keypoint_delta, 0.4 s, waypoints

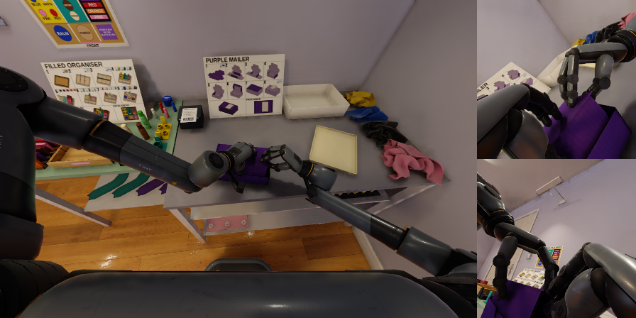R 94 477 359, -88 42 21, -31 -85 42, 1, tips 17 30 123, 23 47 124, 6 48 124, -12 46 120. L 29 480 345, 18 95 26, -53 31 -79, 55, tips 14 -11 124, 27 -82 125, 6 -83 124, -16 -84 121. Base. Head 0 53. Camera 590, 0 80 61, 100 0 0

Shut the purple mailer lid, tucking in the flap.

R501501500499499500501507497t506537483i499483491m500482488r500497498 L498463502489501493506504492t503502500i500500500m500500500r500500500 B500500501
